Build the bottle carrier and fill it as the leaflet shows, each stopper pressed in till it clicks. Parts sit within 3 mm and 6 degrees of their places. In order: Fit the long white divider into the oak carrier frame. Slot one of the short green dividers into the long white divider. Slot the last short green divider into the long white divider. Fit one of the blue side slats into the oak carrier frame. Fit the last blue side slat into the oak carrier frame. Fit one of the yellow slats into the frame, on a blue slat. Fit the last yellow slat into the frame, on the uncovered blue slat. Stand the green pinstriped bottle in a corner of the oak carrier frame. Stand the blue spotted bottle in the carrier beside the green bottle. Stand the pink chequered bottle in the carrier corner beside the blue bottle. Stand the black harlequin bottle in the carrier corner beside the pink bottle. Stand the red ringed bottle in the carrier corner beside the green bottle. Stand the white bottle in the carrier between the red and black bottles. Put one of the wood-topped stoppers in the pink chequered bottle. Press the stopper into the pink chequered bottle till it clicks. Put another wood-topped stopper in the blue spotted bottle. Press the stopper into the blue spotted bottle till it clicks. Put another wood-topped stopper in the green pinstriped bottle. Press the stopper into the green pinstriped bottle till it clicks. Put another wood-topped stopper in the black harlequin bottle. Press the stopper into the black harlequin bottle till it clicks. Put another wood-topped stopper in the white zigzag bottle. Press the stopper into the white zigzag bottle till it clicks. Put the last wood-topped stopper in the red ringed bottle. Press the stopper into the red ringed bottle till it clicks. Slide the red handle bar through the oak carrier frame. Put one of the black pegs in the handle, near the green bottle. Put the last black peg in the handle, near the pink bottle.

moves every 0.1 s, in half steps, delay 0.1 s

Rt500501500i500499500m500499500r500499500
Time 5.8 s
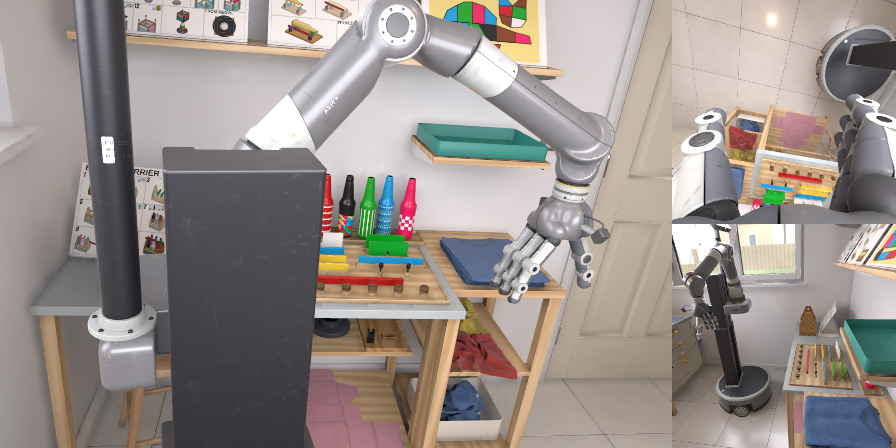C522 R611614480500600500404500472152t500408676i530590678m500590678r470590678e520506476

Rt500509500i500491500m500491500r500491500
R500498500t500512500i500488500m500488500r500488500
Rt500511499i500489499m500489499r500489499
Rt500508499i500490499m500490499r500490499
Rt500507500i500489500m500489500r500489500
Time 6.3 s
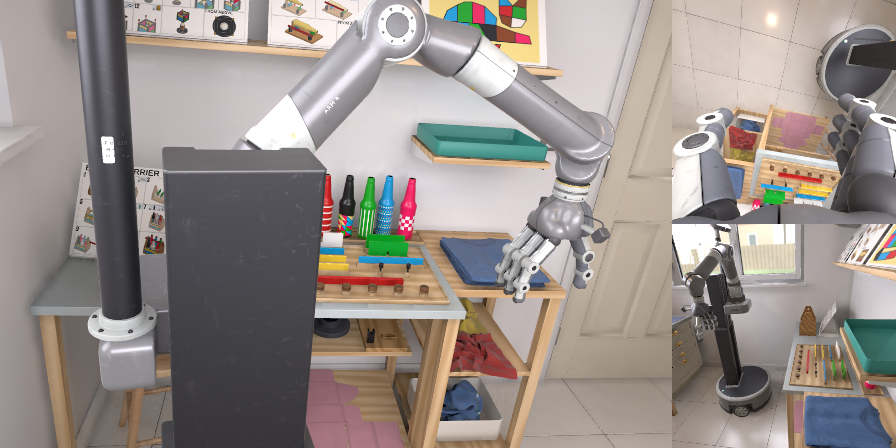C522 R611613480500600500404500472136t500419676i530578678m500578678r470578678e520506476

Rt500507500i500488500m500488500r500488500
Rt500507500i500488500m500488500r500488500
Rt500507500i500488500m500488500r500488500
Rt500508499i500488500m500488500r500488500
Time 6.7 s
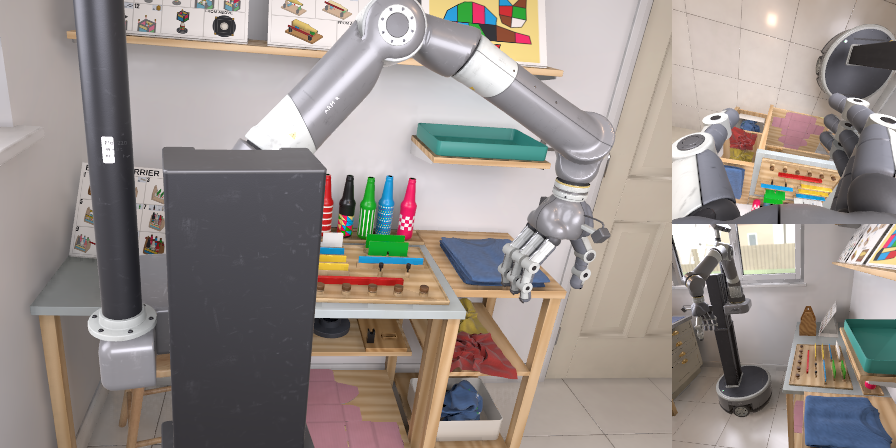C522 R611613480500600500404500472115t500426676i530565678m500565678r470565678e520506476

Rt500508499i500488500m500488500r500488500
Rt500509499i500488500m500488500r500488500 B500500498
Rt500510500i500488500m500488500r500488500 B500500492
Rt500511500i500488500m500488500r500488500 B500500483
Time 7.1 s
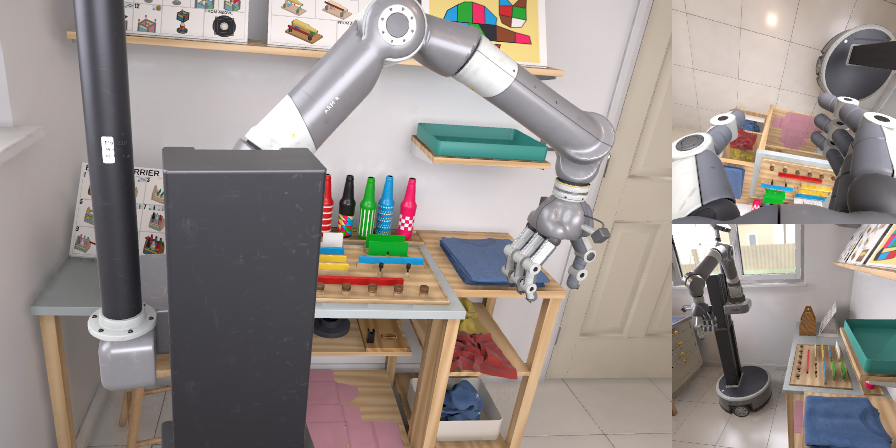C522 R611613480500600500404500473093t500435676i530551678m500551678r470551678e520506476

Rt500511500i500488500m500488500r500488500 B500500473
R500500497t500511500i500488500m500488500r500488500 B500500464
Rt500512500i500488500m500488500r500488500 B500500455
R500500497t500512500i500488500m500488500r500488500 B500500447
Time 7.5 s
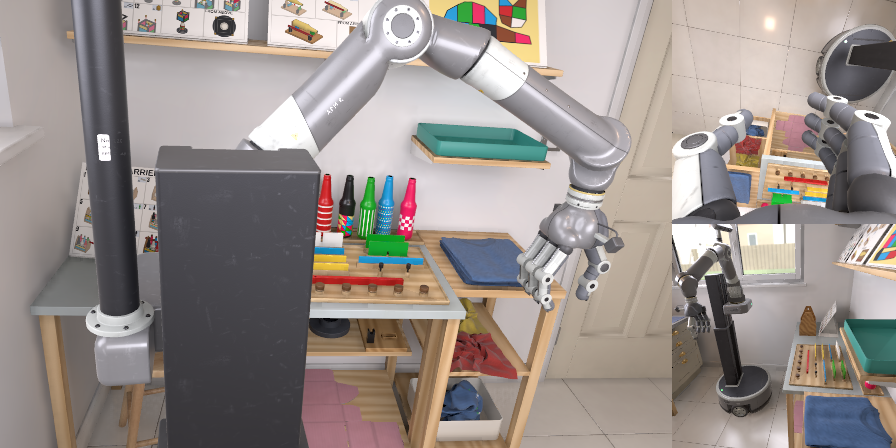C522 R614613468500600500402500480068t500446676i530537678m500537678r470537678e523506472

Rt500512500i500488500m500488500r500488500 B500500441
Rt500512500i500494500m500494500r500494500 B500500435
R499498498t500512500i500495500m500495500r500495500 B500500430
Rt500512500i500496500m500496500r500496500 B500500426
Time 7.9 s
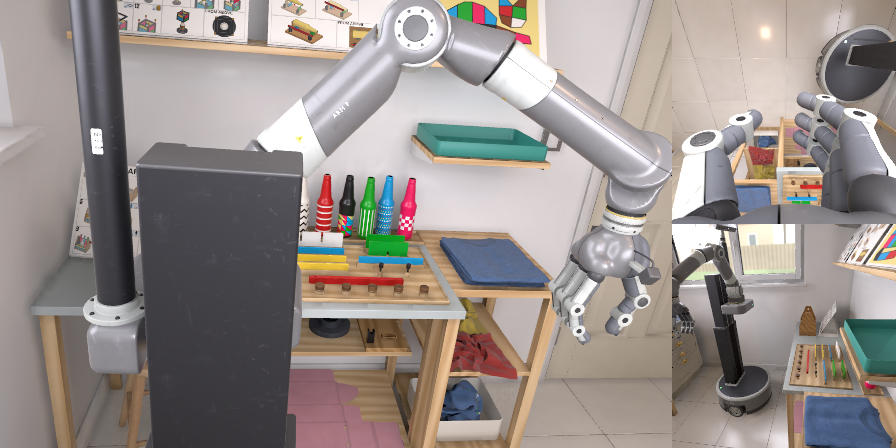C522 R617613441500600500400500498041t500459676i530524678m500524678r470524678e528506461

Rt500512500 B500500424
Rt500505500i500499500m500499500r500499500 B500500422
R500500500t500506498i500496499m500496499r500496499 B500500420
Rt500502500i500499500m500499500r500499500 B500500422
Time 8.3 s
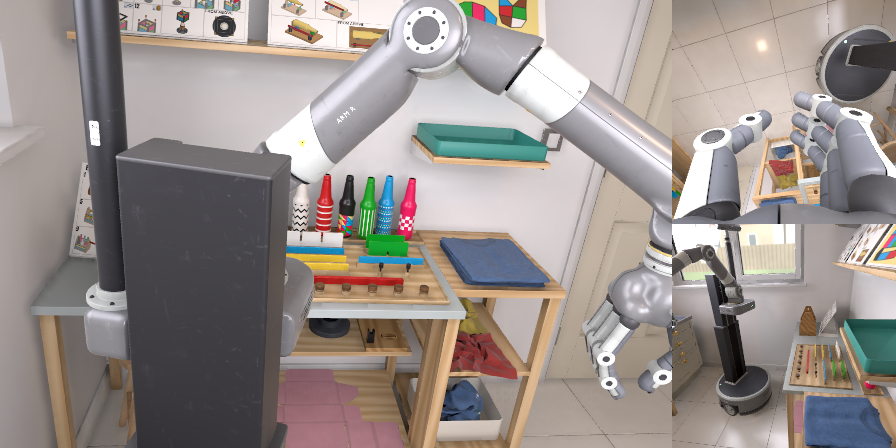C522 R613613405500600500402500522026t500472676i530521678m500521678r470521678e532506445

Rt500505500 B500500424
Rt500503501i500501500m500501500r500501500 B500500427
Rt500501500i500499500m500499500r500499500 B500500431
Rt500508497i500496498m500496498r500496498 B500500436
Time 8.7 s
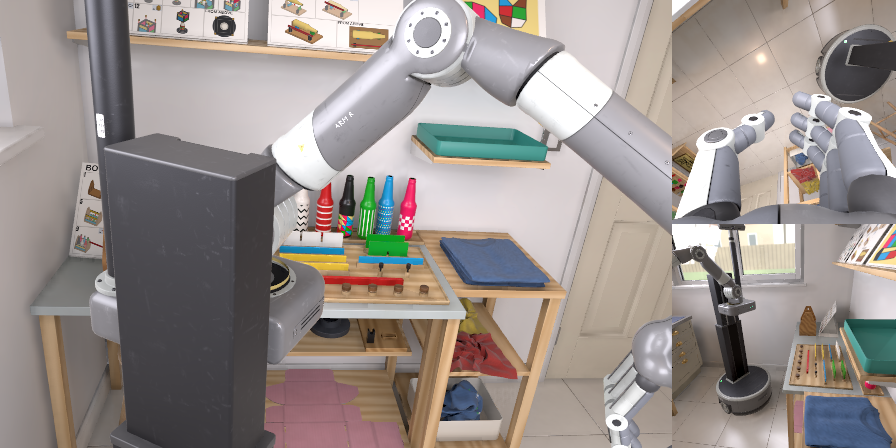C522 R602613371500600500410500544021t500475676i530520678m500520678r470520678e532506430

Rt500501500i500501500m500501500r500501500 B500500443
B500500450
B500500458
R501500502t500499501 B500500466
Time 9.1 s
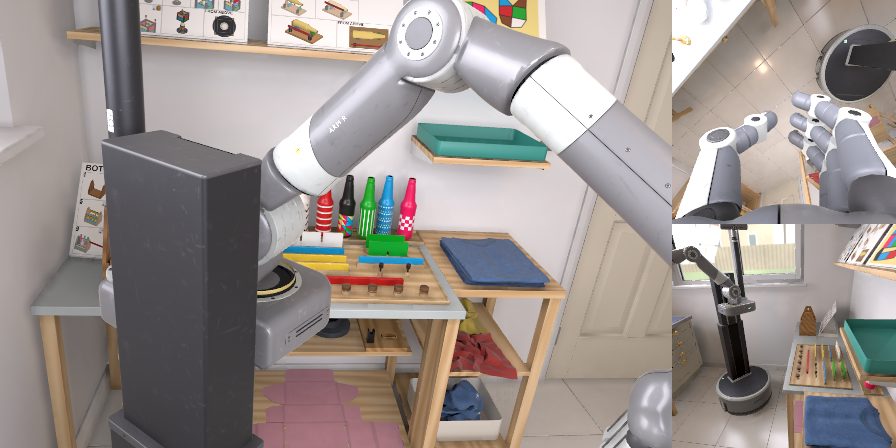C522 R588613348500600500420500559017t500478675i530519677m500519677r470519677e529506418

B500500475
B500500485
R502500503 B501500494
B506500499
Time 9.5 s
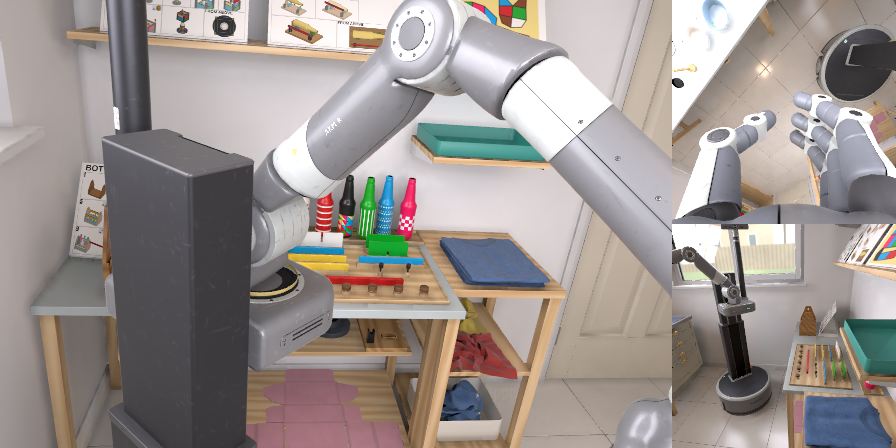C522 R580613338500600500425500566020t500477676i530520678m500520678r470520678e528506413

B516500501
B528500501
B540500500
B549500500
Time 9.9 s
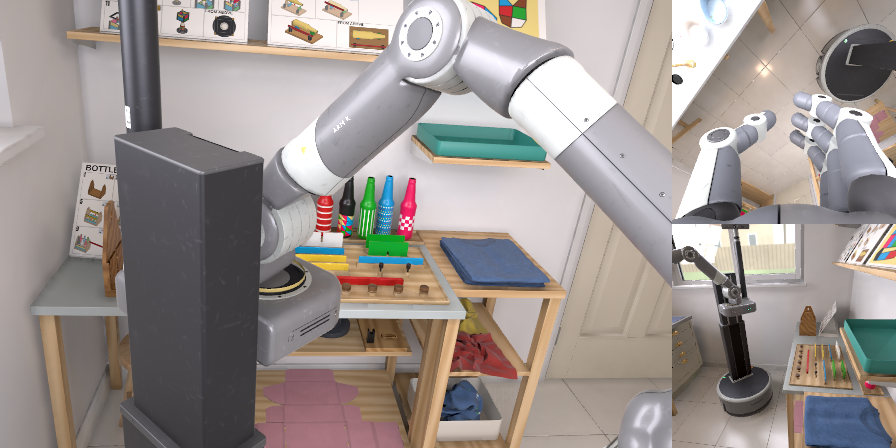C522 R585613343500600500425500566020t500477676i530520678m500520678r470520678e532506418

B555500500
B560500500
B563500500
B564500501
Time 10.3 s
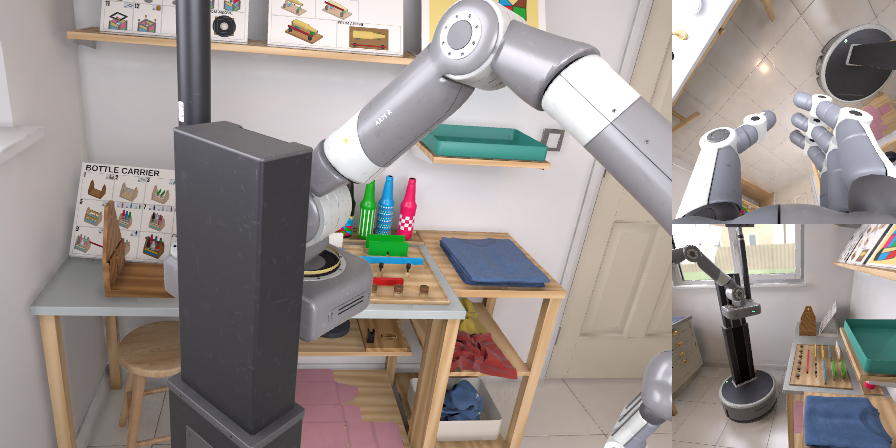C522 R600613361500600500425500566020t500477676i530520678m500520678r470520678e548506436

B562500501
B557500500
B551500500
B543500500
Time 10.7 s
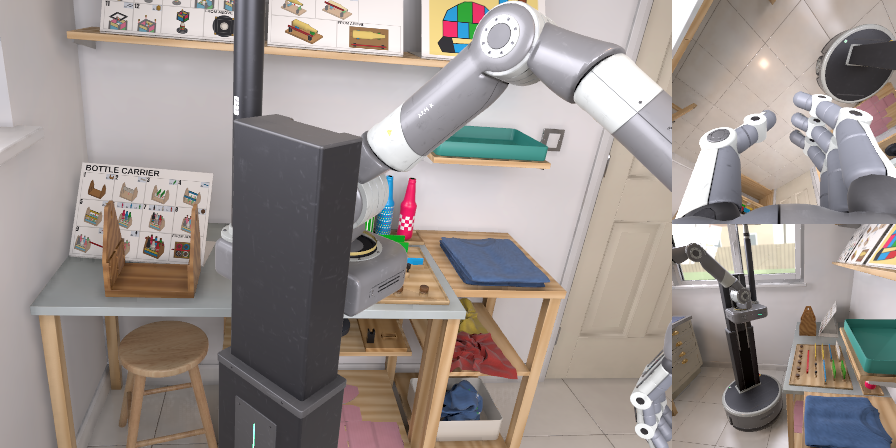C522 R619613382500600500425500566020t500477676i530520678m500520678r470520678e566506457

B533500500
B521500500
B509500500
B502500505
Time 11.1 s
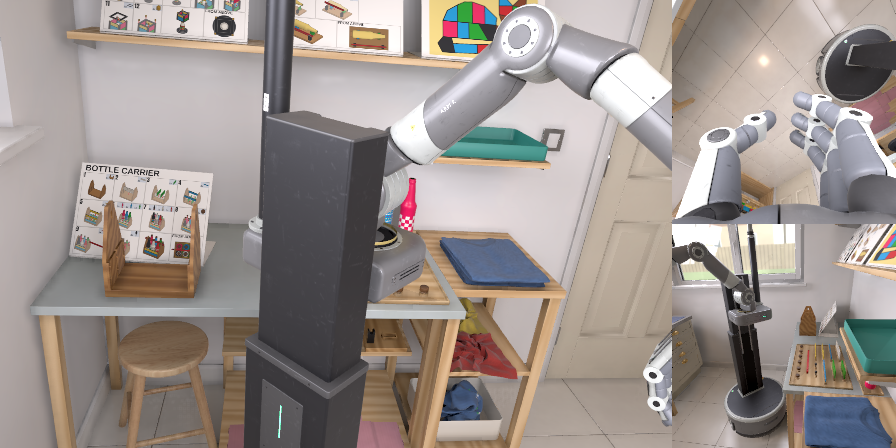C522 R629613394500600500425500566020t500477676i530520678m500520678r470520678e576506468

B500500515
B500500527
B500500539
R500500503 B499500550
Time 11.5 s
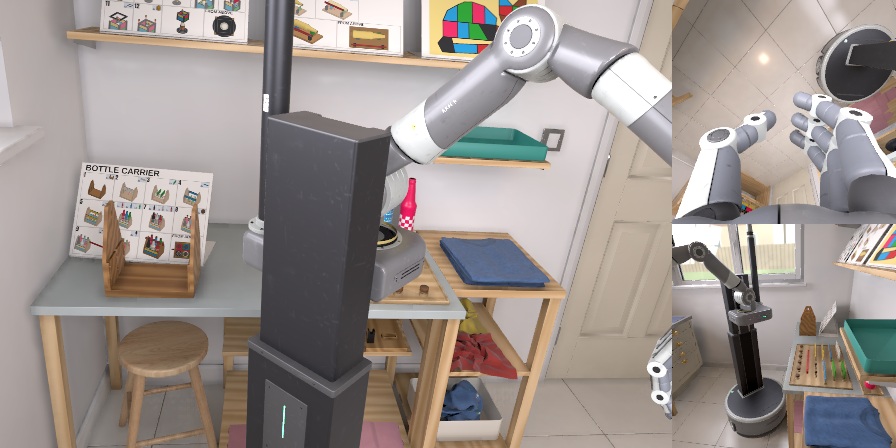C522 R633613399500600500422500562020t500477676i530520678m500520678r470520678e577506471

R500500503 B499500559
B500500565
B500500570
R501498502 B500500574
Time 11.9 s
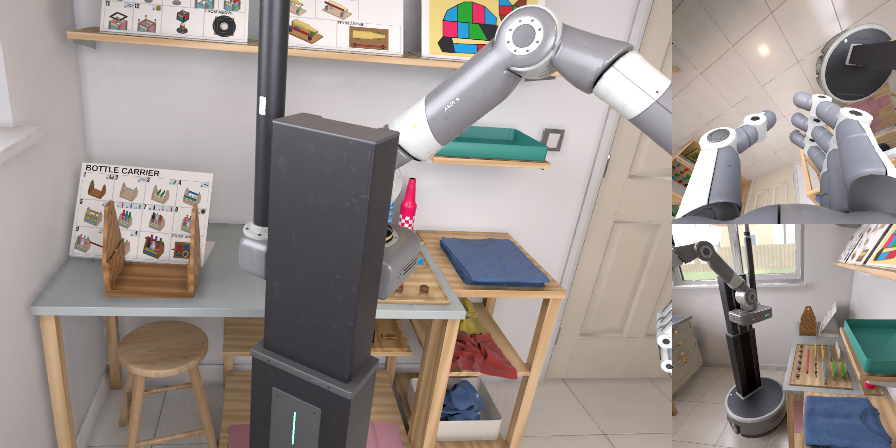C522 R648613422500600500412500548020t500477676i530520678m500520678r470520678e580506483

B500500575
B500500573
B500500570
B500500566
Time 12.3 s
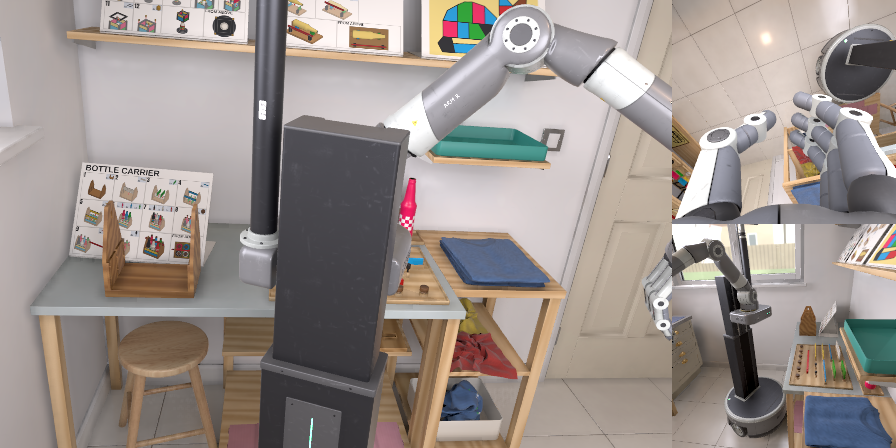C522 R661613454500600500404500527020t500477676i530520678m500520678r470520678e581506498

B500500559
B500500550
R499500498 B500500539
B500500528
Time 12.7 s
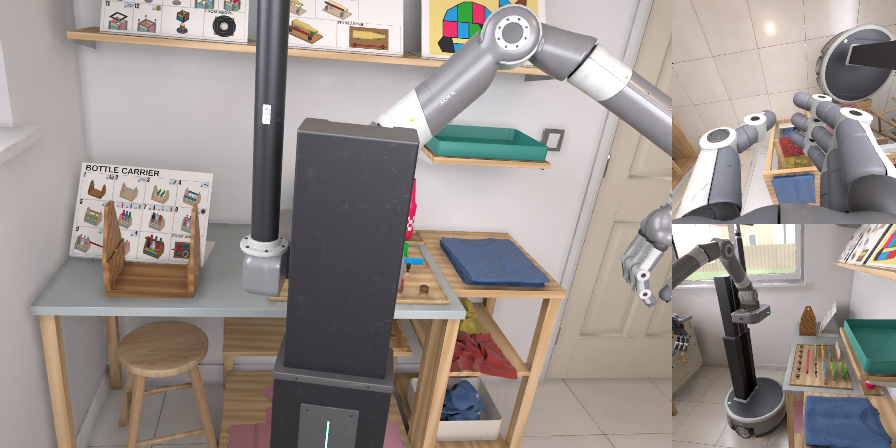C522 R665613482500600500400500508020t500477676i530520678m500520678r470520678e579506510

R500500497 B500500516
R499500496
hold
hold
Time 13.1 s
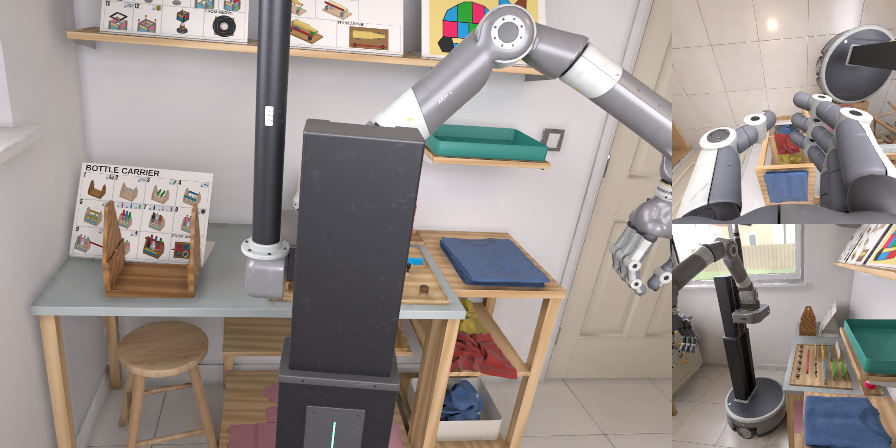C522 R665613490500600500400500503020t500477676i530520678m500520678r470520678e577506514

hold
R481506522500484500500
R460512543498468501500
R442516562498456501500
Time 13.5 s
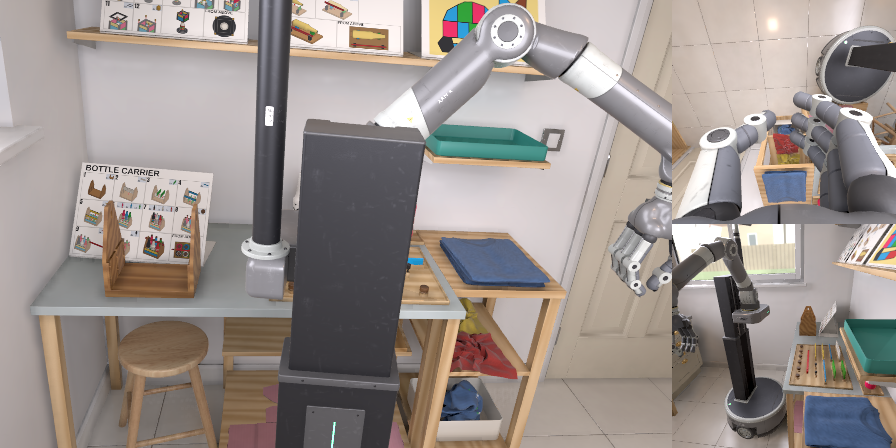C522 R664614491500600500400500498020t500477676i530520678m500520678r470520678e576505514

R433520574498448501500
R430522576497446500500
R430520576497446500500
R428520577498446501500
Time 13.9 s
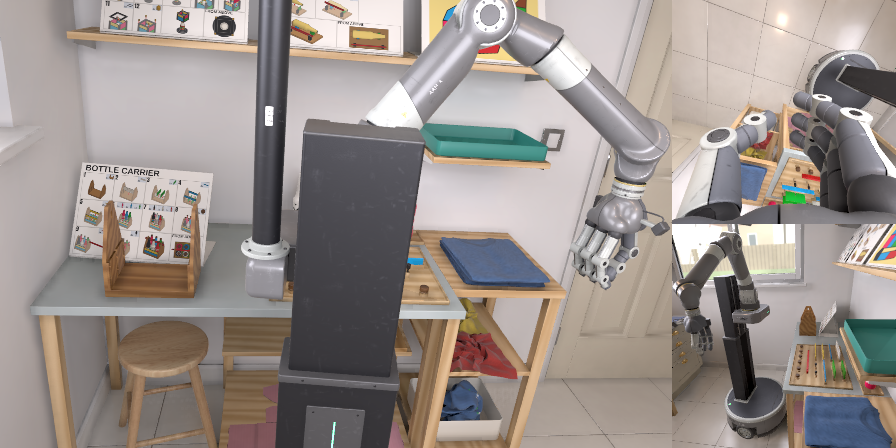C522 R650619506500600498408500461020t500477676i530520678m500520678r470520678e566498518

R428522577498446501500
R430522576498446501500e462482503
R430522576498444501500e465484504
R430522576498444501500e468486507
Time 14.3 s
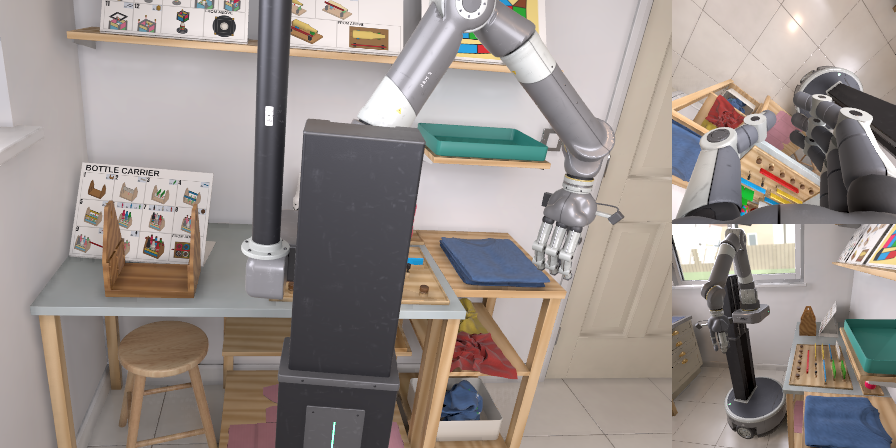C522 R634623524502600497432499426020t500477676i530520678m500520678r470520678e556493520

R430520576497446500500
R431520575497446500500
R430522576500446500500
R428522574500446500500
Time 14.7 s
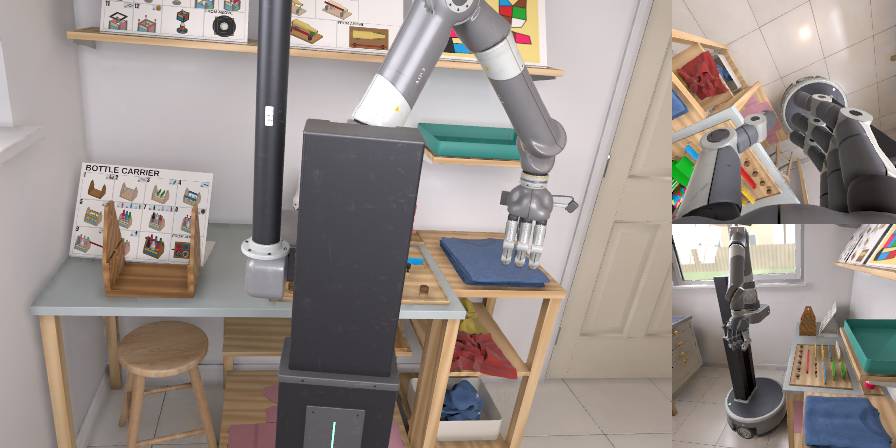C522 R619628540504600495470497405020t500477676i530520678m500520678r470520678e549490522

R428520574499446498500
R430522576499446498500
R430522576500446500500
R430522576500446500500
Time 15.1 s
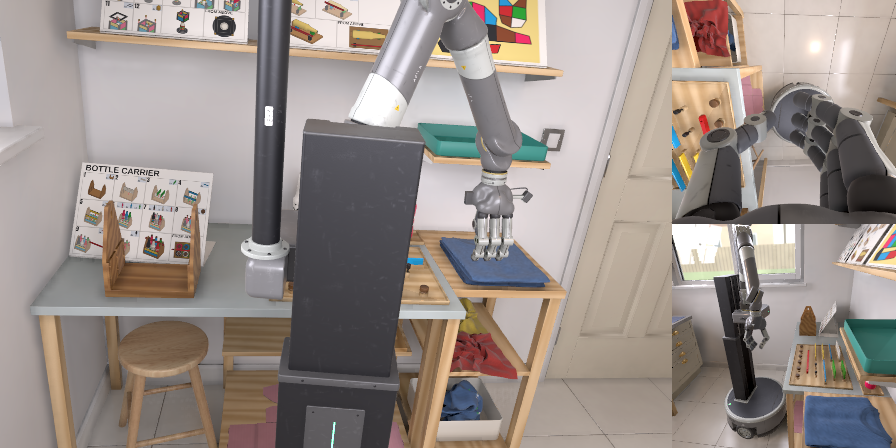C522 R603633557507600496511496401020t500477676i530520678m500520678r470520678e544489526

R430520573502446499500
R428522574502446499500
R431522575502446499500e501506524
R431522575502446499500e505508526
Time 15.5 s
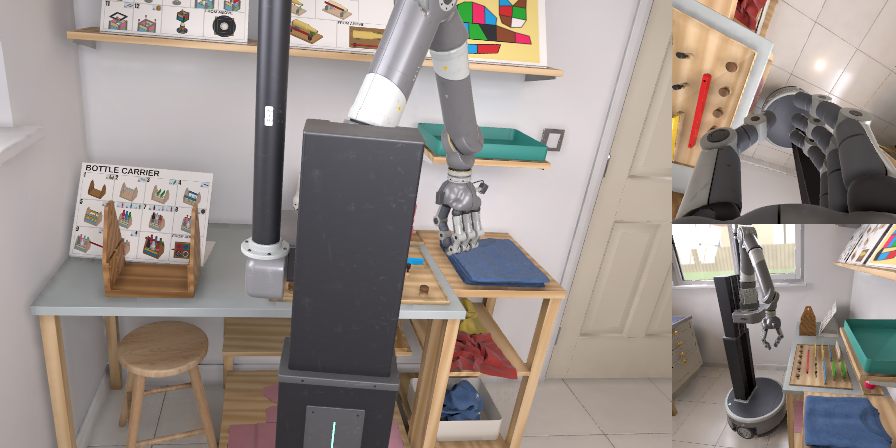C522 R587638574509600499551495414020t500477676i530520678m500520678r470520678e542490531

R430520573502446499500
R428520574502446499500
R430520576502446499500
R430520576502446499500
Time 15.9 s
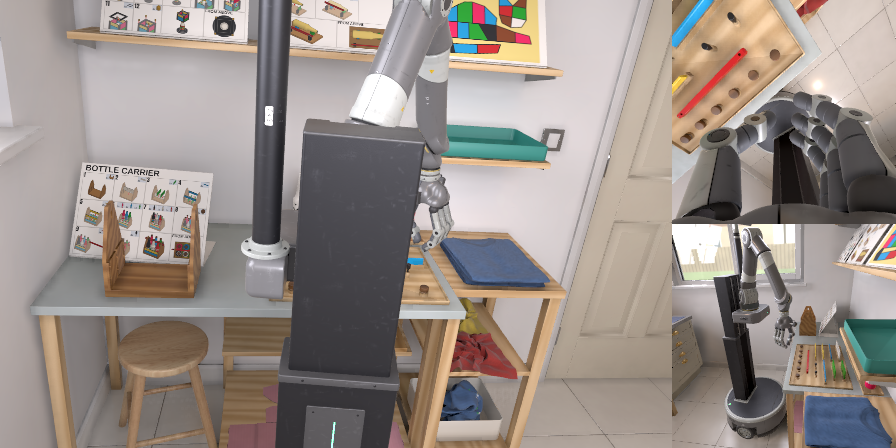C522 R572643591510599503582494443020t500477676i530520678m500520678r470520678e542492539

R431520575503446500500
R430520573503446500500
R431520575502446499500
R431520575502446499500e507528545
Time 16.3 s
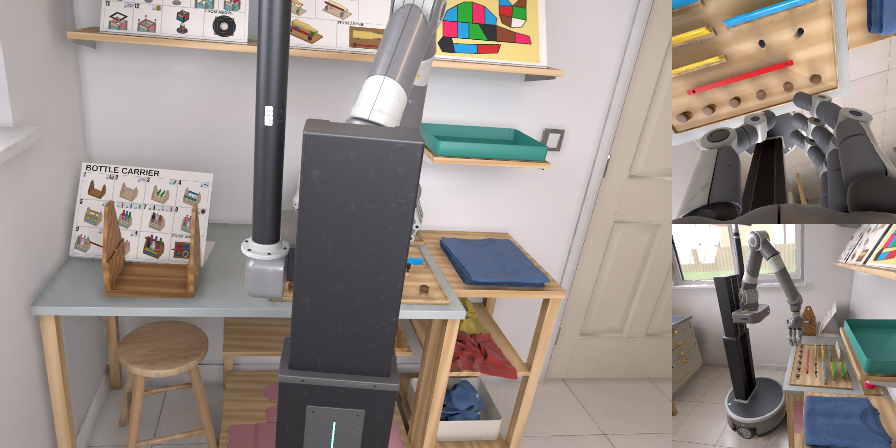C522 R556647608508599508598494482020t500477676i530520678m500520678r470520678e542496549

R430522576503446500500
R431520575506446501500
R433520574504448499500
R430520573503446500500
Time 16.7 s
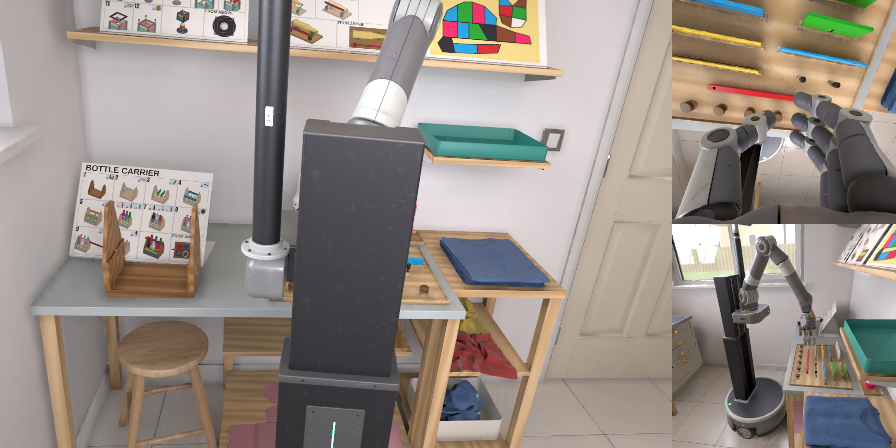C522 R541652626504599512597493524020t500477676i530520678m500520678r470520678e543503560

R431520575503446500500
R434520575504448502500
R431520575504446502500e516554551
R430522576503446500500e514560552
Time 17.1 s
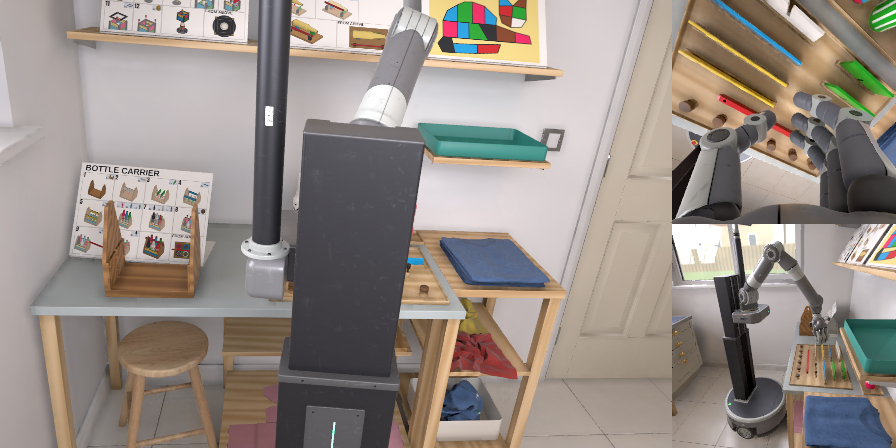C522 R525657642499599514579492561020t500477676i530520678m500520678r470520678e544513572

R432524576503446500500e507566552
R432524576504444502500
R433526574504442502500
R434530572502440503500
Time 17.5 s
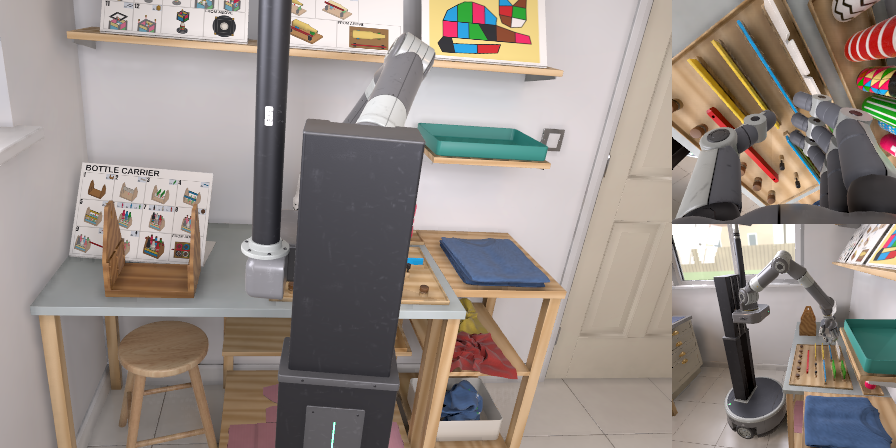C522 R509662660492599513546492589020t500477676i530520678m500520678r470520678e546528584

R438536570502440503500
R454540552504446502500
R471540532504456502500
R486526515504476502500
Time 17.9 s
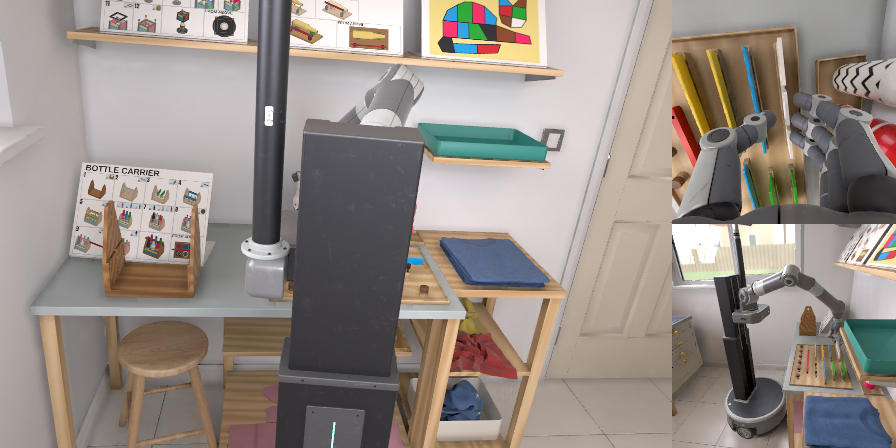C522 R496670674485599509503491600020t500477676i530520678m500520678r470520678e543547594

R498510504501494502500
R500500500
hold
hold
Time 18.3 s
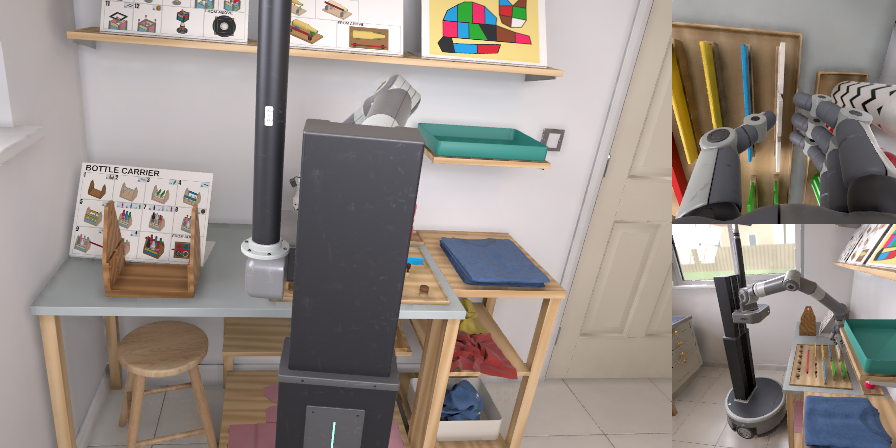C522 R495673676483598508492491599020t500477676i530520678m500520678r470520678e543552596

hold
R508510497502500499500t500505500i500496500m500496500r500496500
R512522496
R510528497500502500500t500505500i500496500m500496500r500496500
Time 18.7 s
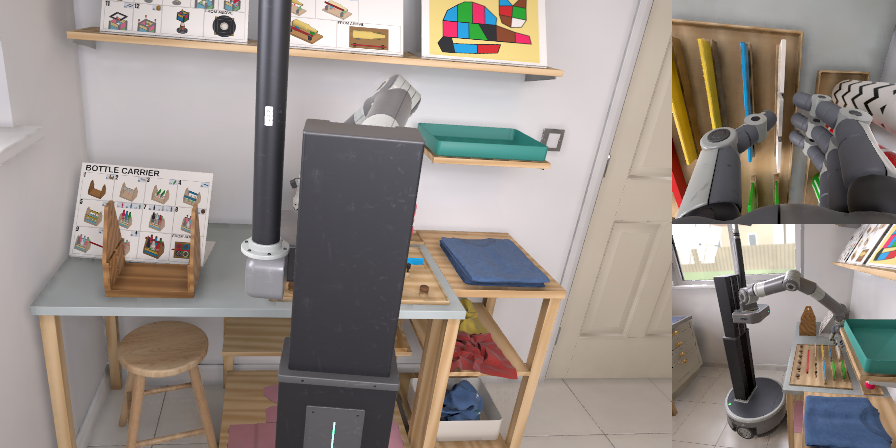C522 R496675676484598509492490599017t500479676i530519678m500519678r470519678e543552596

R506526498t500505500i500496500m500496500r500496500
R502526499t500505500i500496500m500496500r500496500
R500522500t500505500i500496500m500496500r500496500
R500514500t500505500i500495500m500495500r500495500
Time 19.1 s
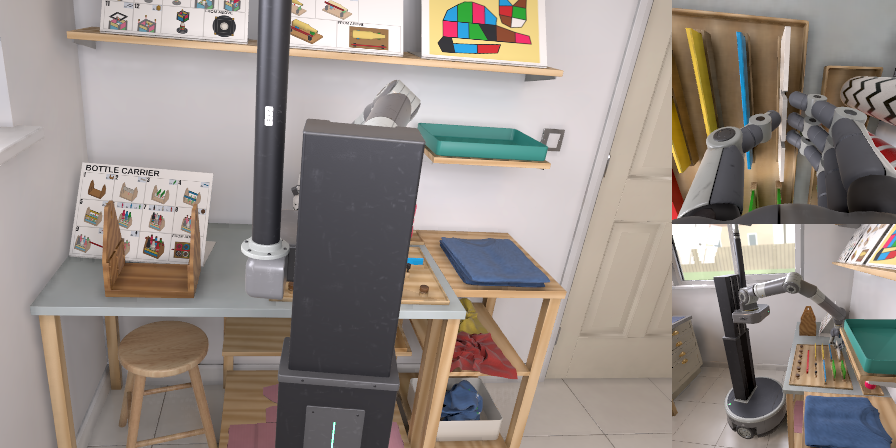C522 R497681675484598508493490599006t500484676i530514678m500514678r470514678e543555597

R500504500t500505500i500495500m500495500r500495500
Rt500501500i500499500m500500501r500501500
Rt500512495i500495498m500495498r500495498
Rt500523488i500490495m500489495r500490495
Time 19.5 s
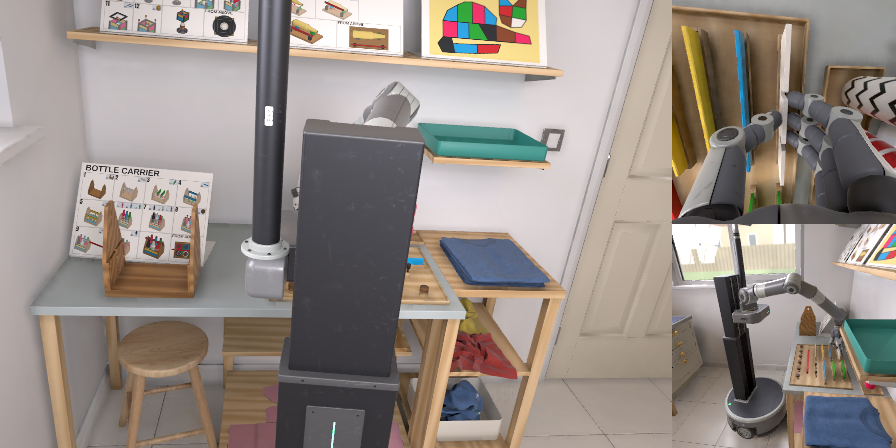C522 R497682675484598509493490599003t500486677i530512679m500512679r470513678e543556598

Rt500530482i500484492m500484492r500484492
hold
Rt500529483i500484493m500484492r500484493
R500498500m500484493
R500490500t500528484e508498497
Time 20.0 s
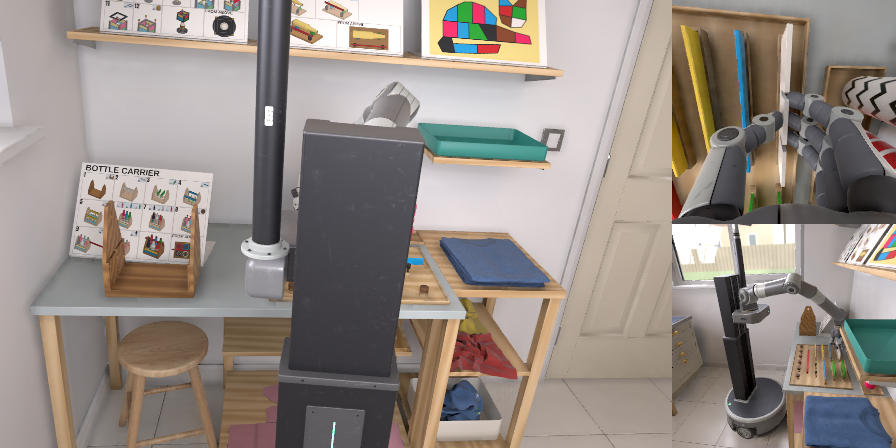C522 R497682675484598509493490599000t500489675i530511678m500511678r470511677e543556598

R500478500
R500460500
R494444495
R471434482
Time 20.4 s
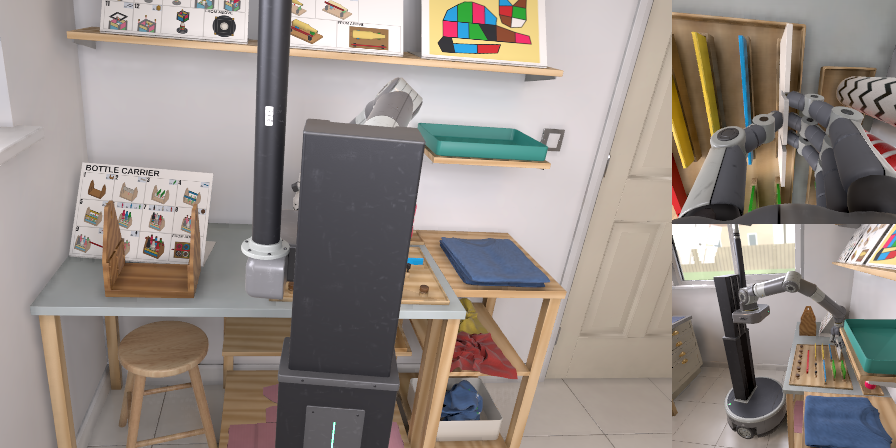C522 R496676675484598509493490599000t500489675i530511678m500511678r470511677e544553596

R449430466
R432434456
R424440452500498500500
R421448449e470450483
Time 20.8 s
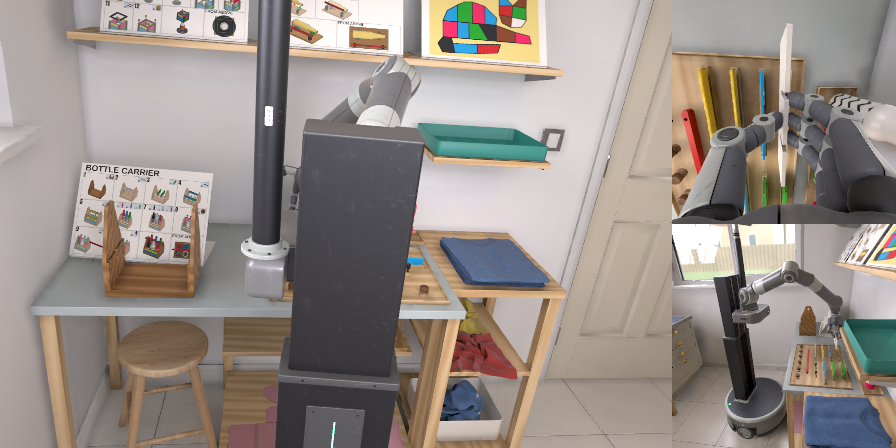C522 R484661668484598509493489599000t500489675i530511678m500511678r470511677e541540592

R421452449e470456483
R419454449e465458484
R417454447e460460483
R417456447e460462483
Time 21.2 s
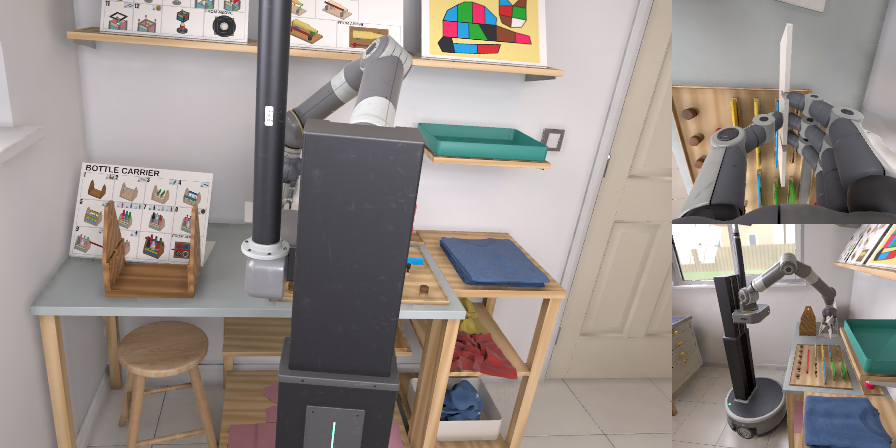C522 R466650656484598510492489599000t500489675i530511678m500511678r470511677e533529588

R419456446e460466483
R419458446
R417458447
R417456447
